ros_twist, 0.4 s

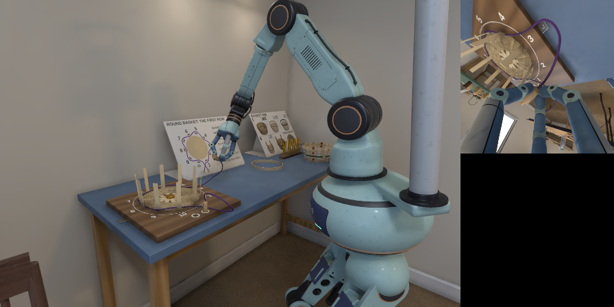R 380 -210 955, 35 45 -82, -88 45 -14, 7, tips 0 -15 147, 7 7 144, -4 9 143. Base. Camera 349 749 1198, -1 -97 -23, -100 1 0

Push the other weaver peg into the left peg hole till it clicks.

twist: {linear: {x: 0.014, y: 0.003, z: 0.004}, angular: {x: 0.09, y: 0.01, z: -0.08}}
gripper: {position: 0.021}
thumb: {thumb_x: 0.000, thumb_y: 0.000, thumb_z: 0.000}
index: {index_x: 0.000, index_y: 0.000, index_z: 0.000}
middle: {middle_x: 0.000, middle_y: 0.000, middle_z: 0.000}
cmd_vel: {linear: {x: 0.000, y: 0.000}, angular: {z: 0.000}}
